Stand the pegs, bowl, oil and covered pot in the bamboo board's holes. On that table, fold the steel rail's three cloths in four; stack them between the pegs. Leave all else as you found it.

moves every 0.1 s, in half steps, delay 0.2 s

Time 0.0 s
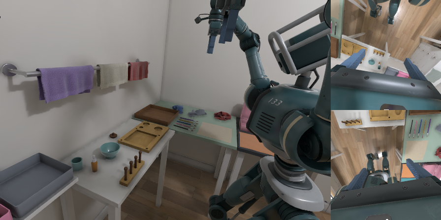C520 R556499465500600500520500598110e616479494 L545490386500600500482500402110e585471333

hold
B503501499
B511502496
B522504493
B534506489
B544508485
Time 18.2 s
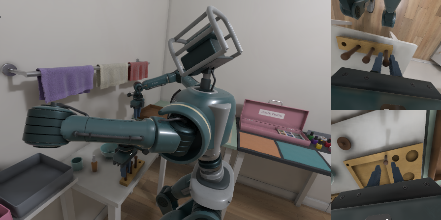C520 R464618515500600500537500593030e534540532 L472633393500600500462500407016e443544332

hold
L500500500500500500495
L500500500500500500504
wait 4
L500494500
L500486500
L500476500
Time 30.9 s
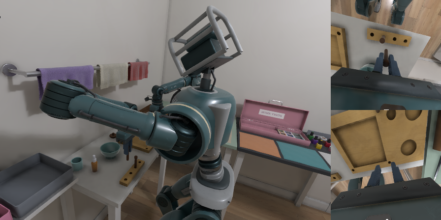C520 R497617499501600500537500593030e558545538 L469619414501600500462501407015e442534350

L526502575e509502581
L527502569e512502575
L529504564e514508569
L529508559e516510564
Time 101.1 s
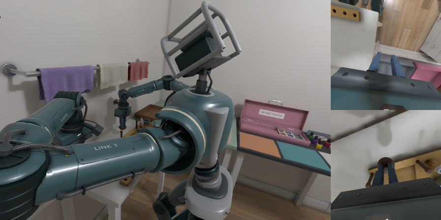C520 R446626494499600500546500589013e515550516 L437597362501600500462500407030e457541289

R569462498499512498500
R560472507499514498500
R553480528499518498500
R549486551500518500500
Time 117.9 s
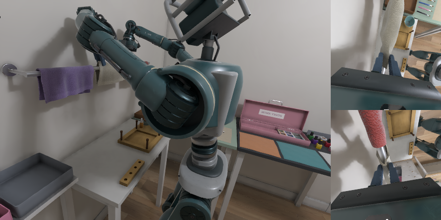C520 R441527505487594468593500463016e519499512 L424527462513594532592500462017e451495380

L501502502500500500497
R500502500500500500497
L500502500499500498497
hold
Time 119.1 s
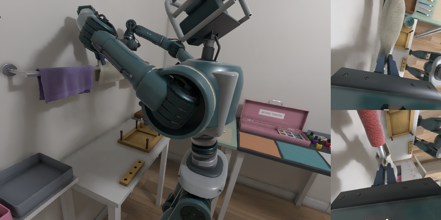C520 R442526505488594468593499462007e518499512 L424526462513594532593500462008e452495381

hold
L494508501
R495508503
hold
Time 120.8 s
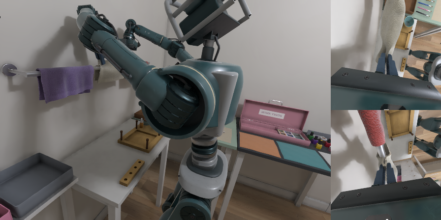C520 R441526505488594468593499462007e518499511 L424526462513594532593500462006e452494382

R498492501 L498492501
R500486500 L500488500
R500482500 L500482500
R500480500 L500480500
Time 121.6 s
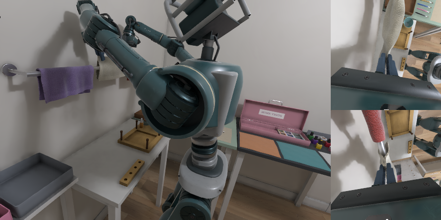C520 R441521506488594468592499462006e517497510 L424521462513594532593500462006e454493384

hold
hold
hold
hold
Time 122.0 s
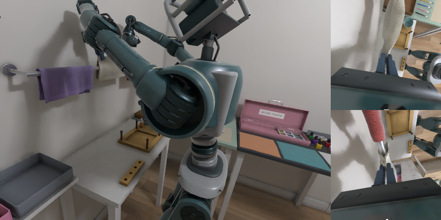C520 R441521506488594468592499462006e517497510 L424521462513594532593500462006e454493384

hold
hold
hold
hold
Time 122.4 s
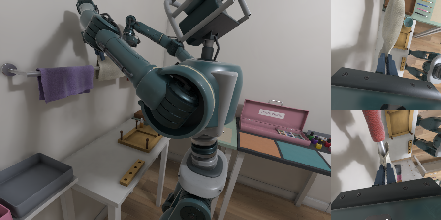C520 R441521506488594468592499462006e517497510 L424521462513594532593500462006e454493384

hold
hold
hold
hold
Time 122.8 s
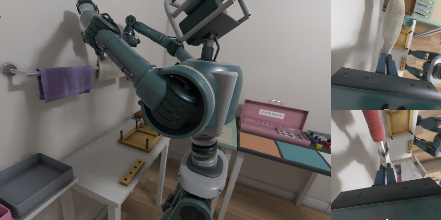C520 R441521506488594468592499462006e517497510 L424521462513594532593500462006e454493384

hold
hold
hold
hold
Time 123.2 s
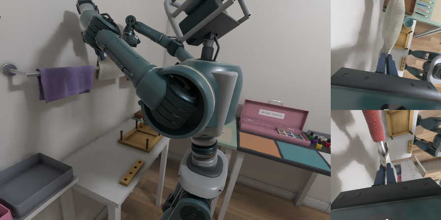C520 R441521506488594468592499462006e517497510 L424521462513594532593500462006e454493384

R502488499502500504497 L502488499501500502497
R504476498504498507500 L504476498503500505500
R510462497506498511500 L510462497503500510500
R515454494507500512505 L515454494505500513505
R520454494506500515500 L519452492505500513500e509458466
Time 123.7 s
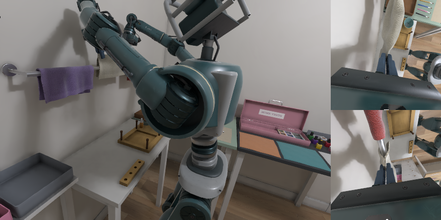C520 R441518505485594469593503463005e518496510 L424518462510594533593503462005e455492384

R522458491505500513500 L522456491505500513500
R529464487505500513500 L527462488507500512500
R536466483504500512500 L535466484506500511500
R545468478503500510500 L543468475505500509500
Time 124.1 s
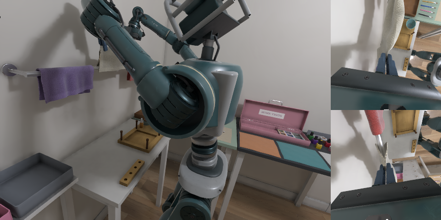C520 R446508504476593473592514463005e524493512 L428508461501593536592513463006e457484378

R550470471505500509500 L552470470503500510500
R553474468506500511500e557496513 L552474466504500512500
R551480468503500510500e554498512 L549480465504502512500
R543490470502500508500 L542488464505502509500
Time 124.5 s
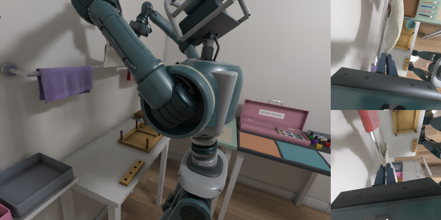C520 R455502499468592477590522464005e534492515 L438502455494592539591521464006e457477366

R533500469504498507500 L532498467503500505500
R523518463503498505500 L523518463502500504500
R518536457 L518536457500500504500e499496442
R512554451501500502500 L511554449e493502436
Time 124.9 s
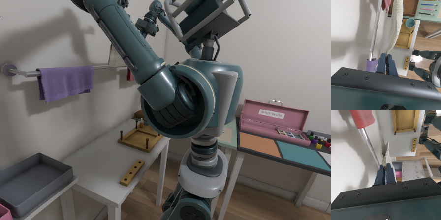C520 R464500492463590479589529465005e544493518 L446500448489590542589527464006e459472354

R508566446 L505564445501500502500
R500570448499500503500 L500570448501500502500
R493572452499500503500 L493572452501500502500
R487570457 L487570457499500503500
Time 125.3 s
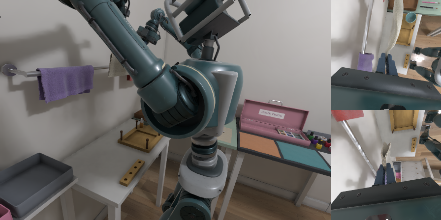C520 R466512481461590479589530465005e548496520 L448512437487590543588530464006e457472341

R483570459e489506501 L481570460
R479572461 L479572461e488524461
R478576462 L477576460e488526461
R477578460 L475578461e485530463
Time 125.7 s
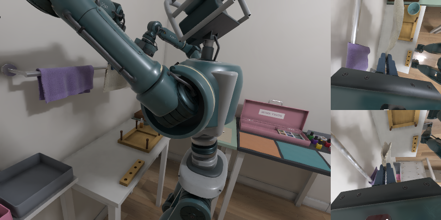C520 R463527472461590479588531465005e546500521 L445527428486590542588530464006e453477331

R475580461 L473580462e484534465
R472582465 L471582463e483536468
R473584467 L471584466e483538473
R474580468 L471582470e485536476
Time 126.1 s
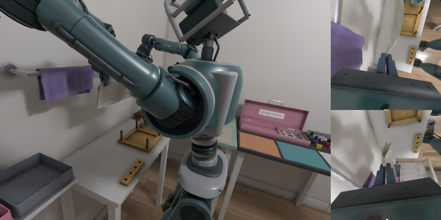C520 R458544464461590479588531465005e540501521 L440544420486590542588530464006e450484323

R474580473 L473580474e486534482
R474578477 L474578477e485534488
R476576481 L476576481e485532492
R476572485 L476574485e485530497
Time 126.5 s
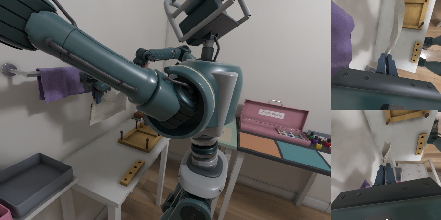C520 R452561457461590479589531465005e531504519 L435562414487590542588530464006e447492318

R477572490 L476572488
R474570493 L473570492e478548498
R472570494 L469568494503498501500e478554498
R468568494 L469568496
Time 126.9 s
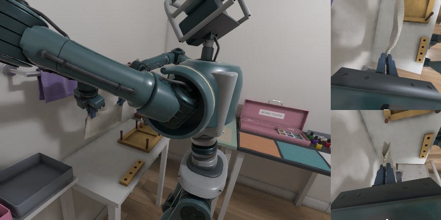C520 R447577454461590479589531465005e522509517 L430577411487590542588530463006e444499318

R469566496 L468566499
R469564501 L468566503e483550511
R469564505 L468562503e485554510
R473552505 L472550503
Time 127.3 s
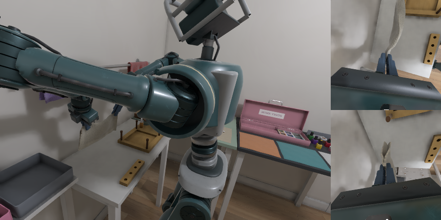C520 R441592453461590479589531465005e514515515 L423592410486589543588531464006e439509319

R482536505 L480536504
R490516503501502502500 L490518503
R496506502 L498506501
R500500500
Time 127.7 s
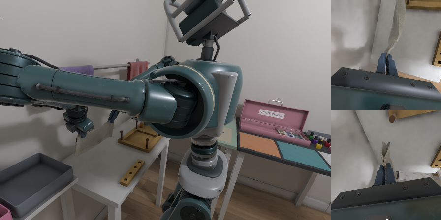C520 R436602454461590479589531465005e509522512 L418602411486589542588530464006e437517321

hold
hold
hold
hold
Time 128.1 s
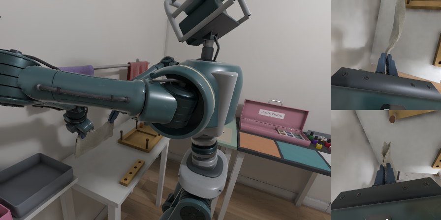C520 R436602454460589480588531465005e509522512 L418602411486589543588531464006e437518322

hold
hold
hold
hold
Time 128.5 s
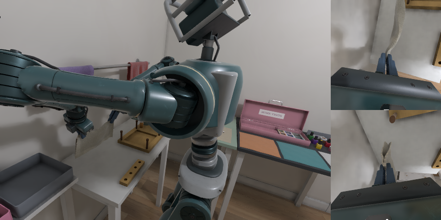C520 R436602454460589480588531465005e509522512 L418602411486589543588531464006e437518322

hold
hold
hold
R491510505 L491510505
R481522508 L481522508
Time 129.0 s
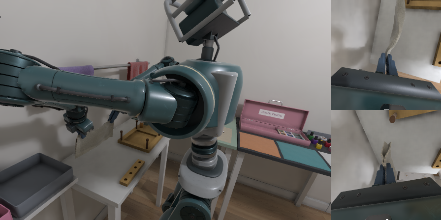C520 R436602454460589480588531465005e509522512 L418602411486589543588531464006e437518322

R474536511498500501500 L475536509
R476544510 L475544509
R488544504 L488544507
R502538499500500500500 L502538499
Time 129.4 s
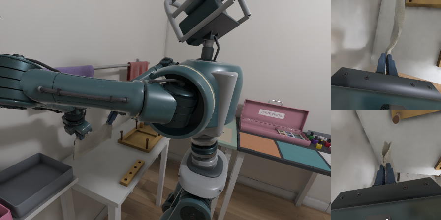C520 R433606456460589480588531465005e507525511 L415606412486590542588531464006e436520324

R519534492e496510500 L519534492
R532532488 L532532488
R535530486 L537530485e502530478
R535530486e504508503 L535530484e506534477
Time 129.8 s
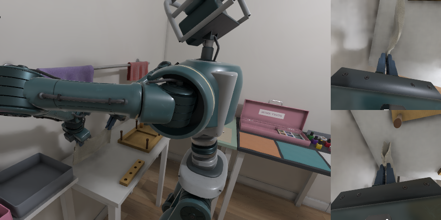C520 R433615456460589479588531465005e505529510 L415615412486589542588531464006e435525326

R535530486e510524506 L533532485501500502500e505532484
R535532486501502502500e513534507 L534530487502500504500e505526484
R535532488 L534530487
R534530487502500504500 L534530487501500502500
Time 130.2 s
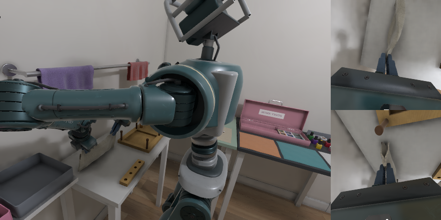C520 R440621452460589479588531465005e507532511 L423621409486589543588531464006e436531323

R531530486 L533530485501500502500
R531528486501500502500 L531530486
R532526488499500503500 L530528489502500504500
R531526490500500504500 L530526489
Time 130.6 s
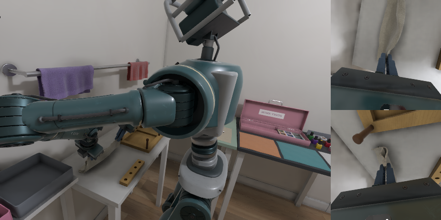C520 R448628450459589480588533465005e509539512 L430628406484589543587533464006e437537319

R528526490 L529524487
R527526488501500502500 L527524488501500502500
R528524490501500502500 L527526488502500504500e508522494
R528522490502500504500 L527524490e509524495
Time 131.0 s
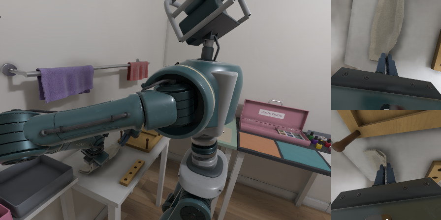C520 R454633447457588480587535465005e512546513 L436633403483588544587534464006e439544316

R526522489 L527522490499500503500
R524522490 L524520490499498503500
R519516492501500502500 L519516490
R515512494 L514512493501500502500
